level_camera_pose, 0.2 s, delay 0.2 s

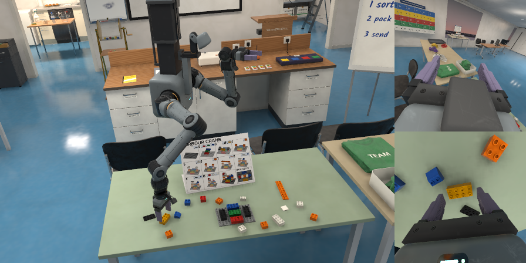R -248 1205 1257, 0 100 0, -46 0 -89, 75. L 328 592 1919, 91 -2 -42, -42 -3 -91, 94. Base. Camera 2014, -3 50 87, 100 6 0
R438801564500600500454500411075 L582648730591498458458497409094 B500500500

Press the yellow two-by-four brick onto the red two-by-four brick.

R438808564500600500454500411035
